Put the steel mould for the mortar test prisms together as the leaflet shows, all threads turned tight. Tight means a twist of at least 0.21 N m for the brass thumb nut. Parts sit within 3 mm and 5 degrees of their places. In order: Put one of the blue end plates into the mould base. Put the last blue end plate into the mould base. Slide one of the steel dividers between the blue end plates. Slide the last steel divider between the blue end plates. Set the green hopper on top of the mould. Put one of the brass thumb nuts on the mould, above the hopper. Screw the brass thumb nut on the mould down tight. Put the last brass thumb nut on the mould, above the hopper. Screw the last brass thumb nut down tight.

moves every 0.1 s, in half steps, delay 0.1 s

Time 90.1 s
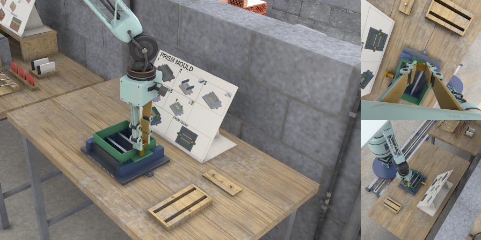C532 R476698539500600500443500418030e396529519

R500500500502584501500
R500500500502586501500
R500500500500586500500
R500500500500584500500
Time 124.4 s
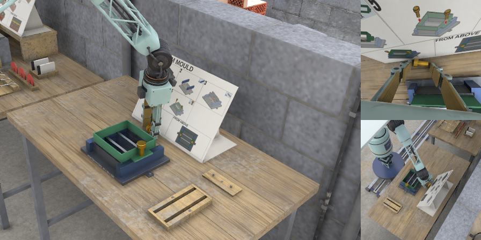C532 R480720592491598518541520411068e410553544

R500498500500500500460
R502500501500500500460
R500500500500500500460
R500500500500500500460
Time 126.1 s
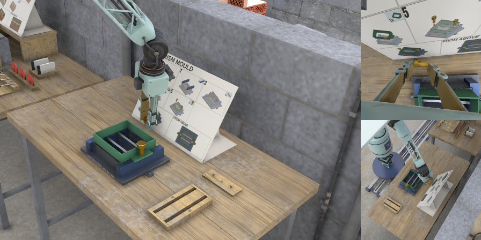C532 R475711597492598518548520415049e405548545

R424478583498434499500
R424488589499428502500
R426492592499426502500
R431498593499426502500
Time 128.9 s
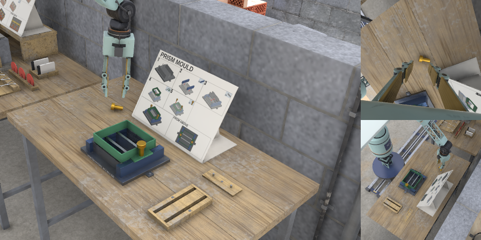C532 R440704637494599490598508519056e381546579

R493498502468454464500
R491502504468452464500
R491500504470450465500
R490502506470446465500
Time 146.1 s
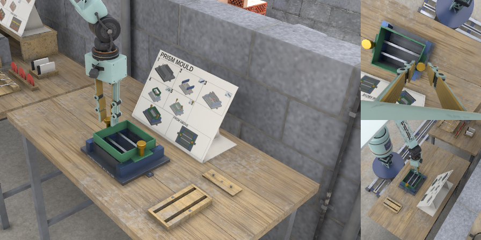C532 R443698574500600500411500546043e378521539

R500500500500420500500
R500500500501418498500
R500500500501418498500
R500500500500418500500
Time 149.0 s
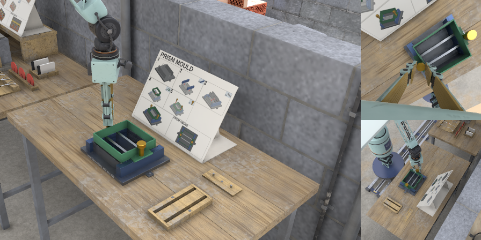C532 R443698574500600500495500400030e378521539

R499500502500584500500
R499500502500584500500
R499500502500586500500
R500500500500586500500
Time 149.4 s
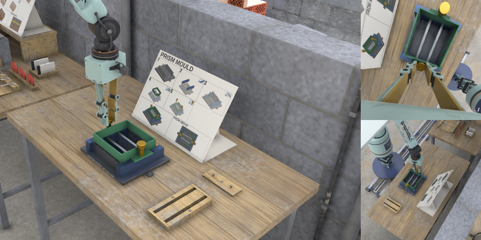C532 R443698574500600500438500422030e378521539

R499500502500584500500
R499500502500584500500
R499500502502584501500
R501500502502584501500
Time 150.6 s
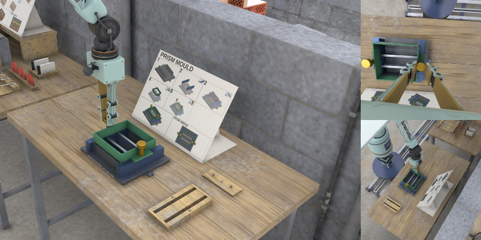C532 R443698574500600500445500583030e378521540

R502500501502584501500
R502500501502584501500
R502500501502584501500
R502500501502586501500
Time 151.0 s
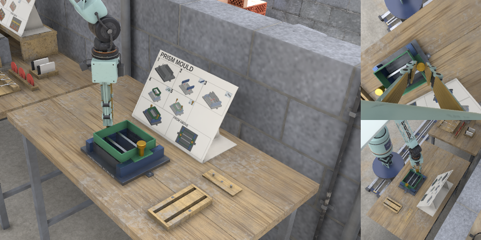C532 R443698574500600500503500600030e378521540

R502500501502586499500
R502500501501584498500
R502500501501584498500
R502500501502584499500
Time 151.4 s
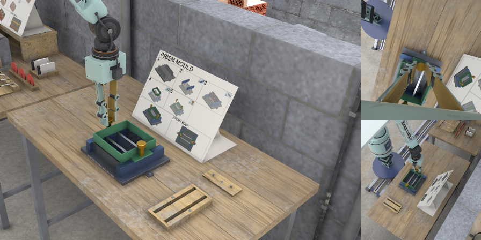C532 R443698574500600499561501579030e378521540

R502500499502584499500
R502500499501584498500
R502500501501584498500
R500500500501584498500
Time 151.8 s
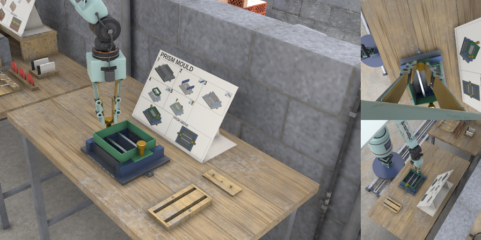C532 R443698574499600500596501528030e378521540

R500500500501584498500
R501500498501586498500
R501500498501586498500
R500500500500584500500
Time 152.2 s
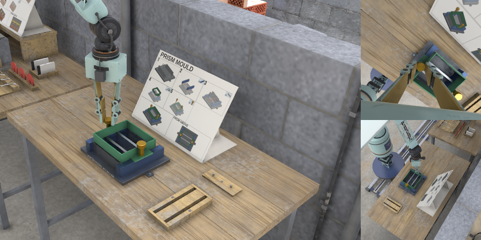C532 R443698574499600500594501466030e378521539

R500500500500578500500
R500500500500548500500
R500500500500518500500
hold
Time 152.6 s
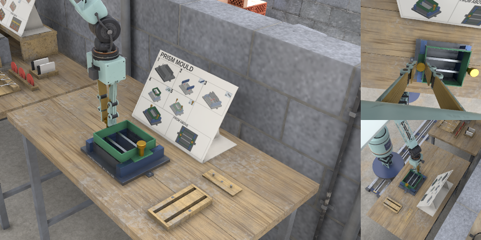C532 R443698574500600501565501424030e378521539

hold
R500500500500500500512
hold
hold
hold
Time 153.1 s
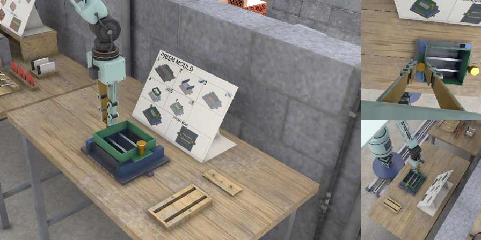C532 R443698574500600501564501423035e378521539

R500500500498494499500
R500500500500466500500
R500500500500436500500
R501500498500422500500
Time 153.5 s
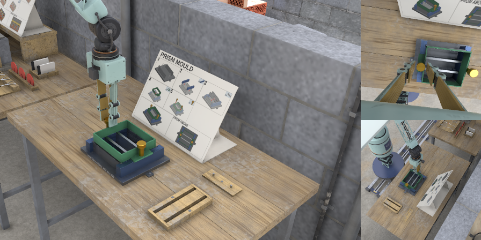C532 R443698574500600500571500430043e378521539

R500500500500418500500
R500500500500418500500
R500500500500418500500
R499500502500418500500
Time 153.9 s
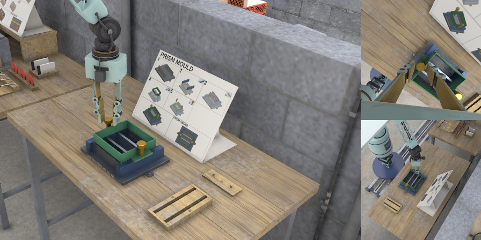C532 R443698574500600500598500482043e378521539

R500500500500418500500
R500500500500420500500
R500500500500420500500
R500500500500418500500
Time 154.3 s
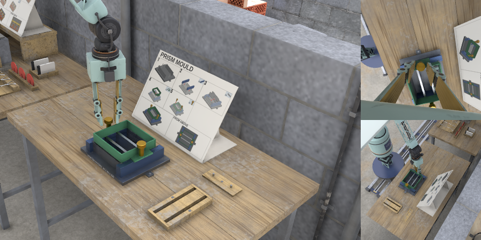C532 R443698574500600500591500541043e378521539

R500500500500418500500
R500500500500420500500
R500500500500420500500
R500500500500418500500
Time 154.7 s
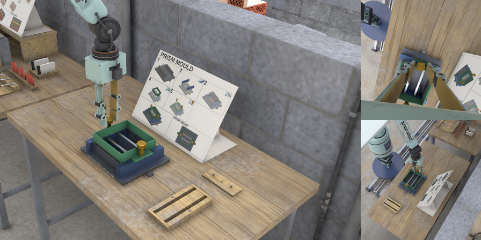C532 R443698574500600500552500585043e378521539

R500500500500418500500
R500500500500418500500
R500500500500418500500
R500500500500420500500
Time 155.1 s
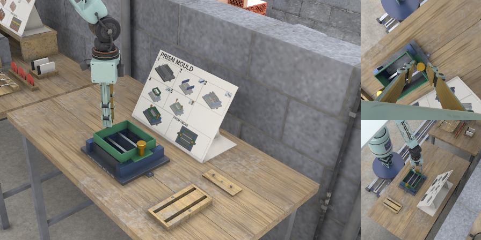C532 R443698574500600500494500600043e378521539

R500500500500420500500
R500500500500418500500
R500500500500418500500
R500500500500418500500
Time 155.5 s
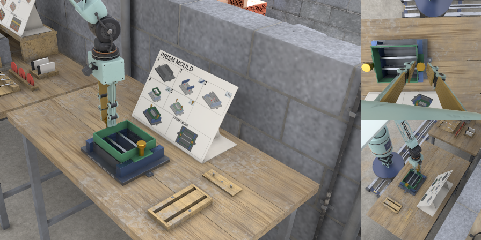C532 R443698574500600500438500579043e378521539

R500500500500420500500
R500500500500420500500
R500500500500418500500
R500500500500418500500
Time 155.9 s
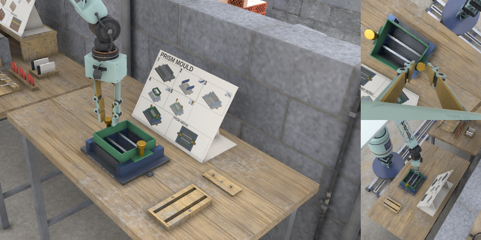C532 R443698574500600500405500530043e378521539

R500500500500420500500
R500500500500420500500
R500500500500418500500
R500500500500418500500
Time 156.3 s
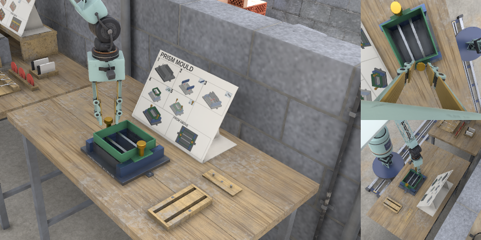C532 R443698574500600500405500470043e378521539

R500500500500418500500
R500500500500420500500
R500500500500420500500
R500500500500418500500
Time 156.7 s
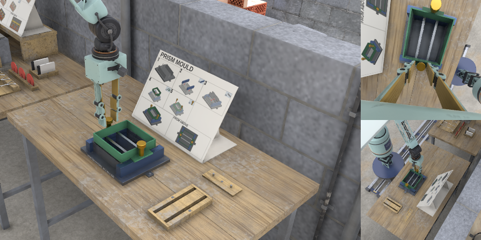C532 R443698574500600500439500421043e378521540

R500500500500418500500
R500500500500418500500
R500500500500424500500
R500500500500440500500
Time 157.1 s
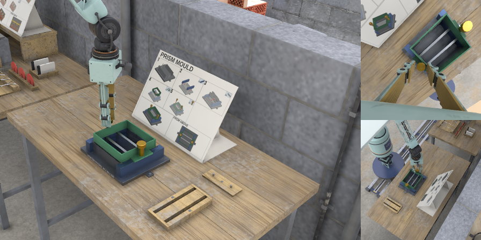C532 R443698574500600500495500400043e378521540

R500500500502460501500
R500500500502482501500
R501500498500496500500
hold
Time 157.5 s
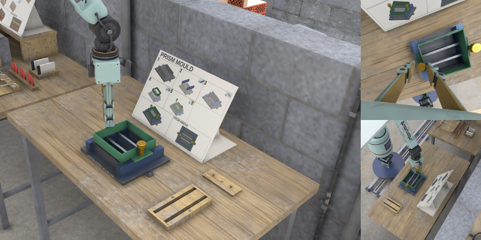C532 R443698574500600500527501404043e378521539

R500500500500500500460
R500500500500500500460
R500500500500500500460
R500500500500500500468
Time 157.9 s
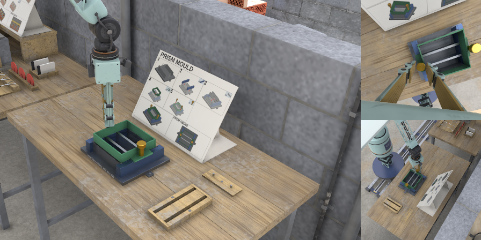C532 R443698574500600500527500404032e378521539

hold
hold
R500500500500512500500
R500500500500542500500
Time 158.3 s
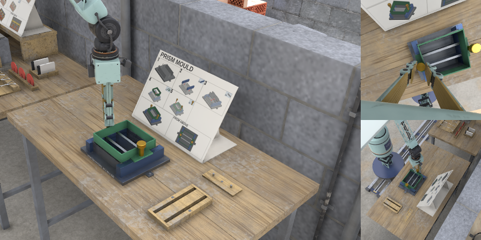C532 R443698574500600500527500404030e378521539

R500500500500570500500
R500500500500582500500
R500500500500584500500
R500500500500584500500
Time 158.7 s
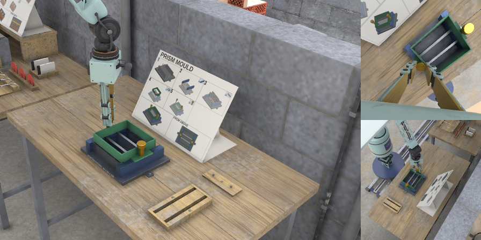C532 R443698574500600500483500401030e378521539

R500500500500584500500
R500500500500586500500
R500500500500586500500
R500500500500584500500
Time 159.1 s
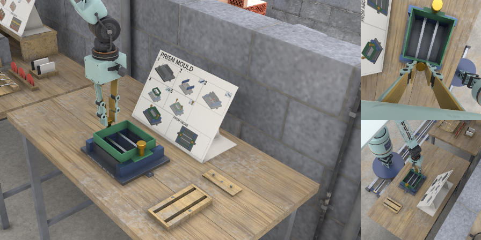C532 R443698574500600500429500430030e378521539

R500500500500584500500
R500500500500584500500
R500500500500584500500
R500500500500584500500
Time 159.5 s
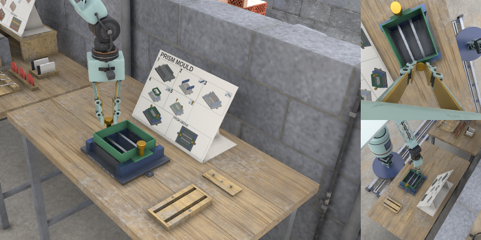C532 R443698574500600500401500485030e378521539

R500500500500584500500
R502500501500584500500
R502500501500584500500
R500500500500584500500
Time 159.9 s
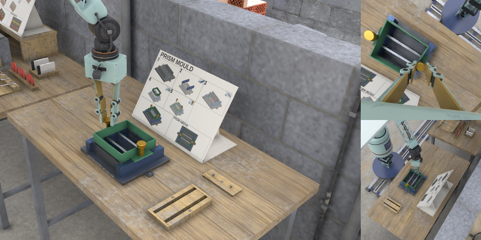C532 R443698574500600500411500545030e378521539

R500500500500584500500
R500500500500584500500
R500500500500584500500
R500500500500586500500
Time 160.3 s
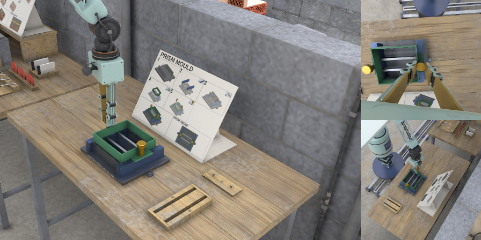C532 R443699574500600500454500589030e378521540

R500500500500586500500
R500500500500584500500
R502500501500584500500
R500500500500584500500
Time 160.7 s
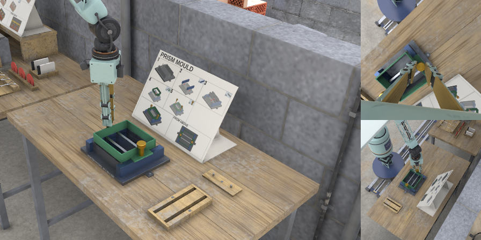C532 R443699574500600500516500599030e378521540

R500500500500584500500
R500500500500584500500
R500500500500584500500
R500500500500584500500
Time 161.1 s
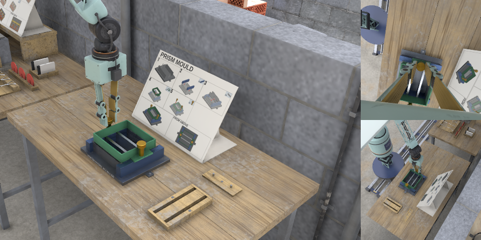C532 R443699574500600500570500571030e378521540

R500500500500584500500
R500500500500584500500
R500500500500584500500
R500500500500584500500
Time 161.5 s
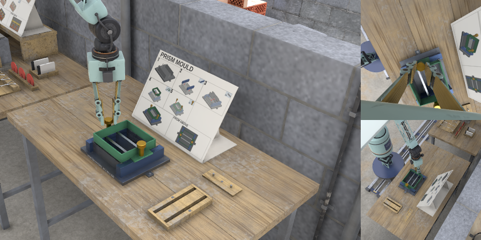C532 R443699574500600500599500517030e378521539

R500500500500586500500
R500500500500584500500
R500500500500584500500
R500500500500584500500
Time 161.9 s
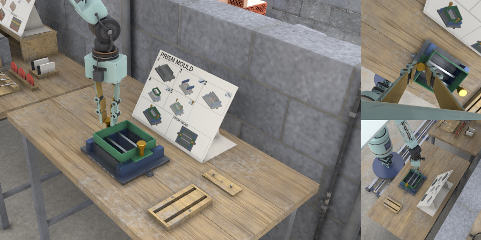C532 R443699574500600500590500456030e378521540

R500500500500560500500
R500500500500526500500
hold
hold
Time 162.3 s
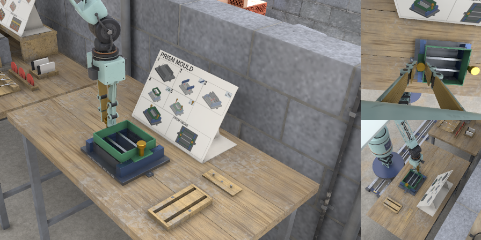C532 R443699574500600500563500423030e378521539

R500500500500500500512
hold
hold
hold
hold
